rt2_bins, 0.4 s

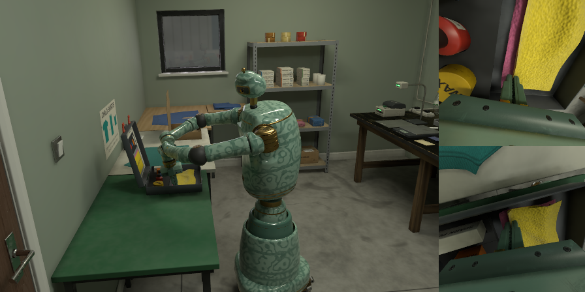R 527 -200 26, -18 1 -98, -98 0 18, 2. L 525 -5 27, -17 1 -99, -99 1 17, 3. Base. Camera 436 1666 803, -9 -94 -32, -99 10 -3

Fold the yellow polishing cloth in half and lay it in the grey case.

0 128 128 129 128 128 128 222 128 128 129 128 128 128 223 128 128 128
